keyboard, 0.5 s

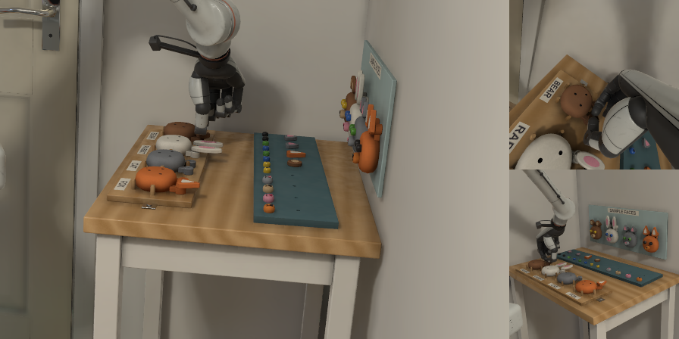R -76 441 1765, 0 100 0, 7 0 100, 0, tips 25 51 153, 27 78 154, 9 61 105, -14 57 94, -30 55 85. Base. Camera 460, 2 28 96, 100 -8 0

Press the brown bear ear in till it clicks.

> a1 f13 s1 thumb 2 12 -6 index 3 -14 -7 middle 0 -1 -10 ring 0 -1 -8 little 1 1 -8
